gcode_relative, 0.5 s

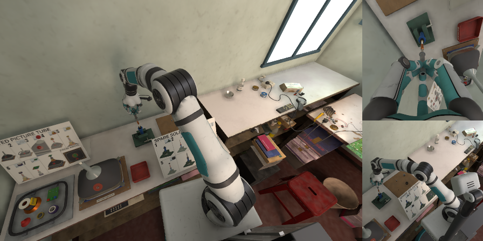R 663 294 309, 2 16 -99, -40 91 14, 10, tips 0 -13 145, 12 -4 145, 8 11 145, -8 10 145, -12 -4 145. Base. Camera 17 168 942, 61 -17 -77, -27 -96 0

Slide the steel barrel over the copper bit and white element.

G91 G1 X-0.2 Y0.0 Z-27.9 A0.0 B0.0 C0.0 S0.0
